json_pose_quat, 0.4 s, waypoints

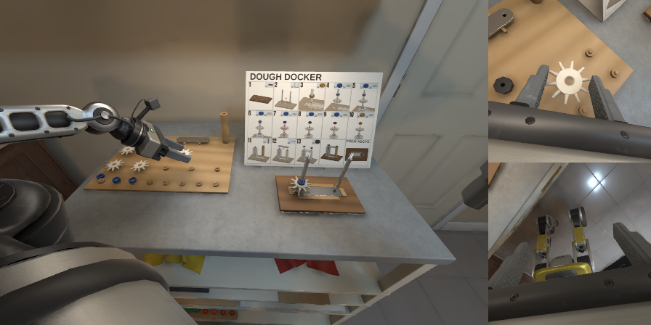R 319 -121 288, 0 0 -100, 0 -100 0, 110. L 360 448 87, 65 -27 -71, -40 -92 -1, 55. Base. Head 35 40. Camera 110 49 414, 63 44 -64, 57 -82 0
{"right": {"position": [0.319, -0.121, 0.288], "rotation": [0.000, 1.000, 0.000, 0.000], "gripper": 0.110}, "left": {"position": [0.360, 0.448, 0.087], "rotation": [0.074, 0.906, -0.189, 0.372], "gripper": 0.055}, "base": [0.000, 0.000, 0.000], "head": [0.612, 0.697]}

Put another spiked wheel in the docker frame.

{"left": {"position": [0.414, 0.325, 0.137], "rotation": [0.080, 0.903, -0.199, 0.372], "gripper": 0.049}}
